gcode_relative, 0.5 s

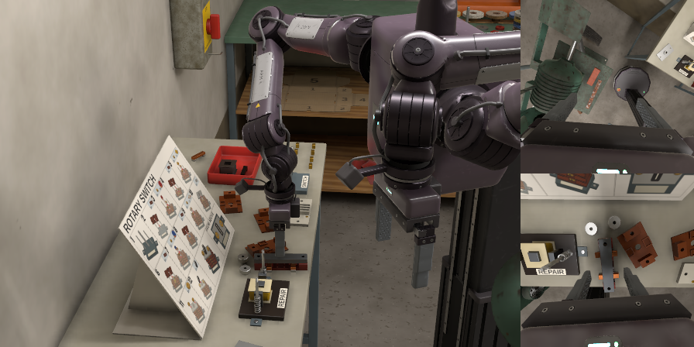R 271 -244 67, 0 0 -100, -31 -95 0, 60. L 286 387 446, 0 0 -100, 0 -100 0, 110. Base. Camera 713 1215 1068, -23 -85 -47, -96 27 -2

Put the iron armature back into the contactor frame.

T1 G91 G1 X-1.6 Y-0.2 Z-21.3 A0.0 B0.1 C-0.8 S37.8
T2 G91 G1 X-0.4 Y0.1 Z0.1
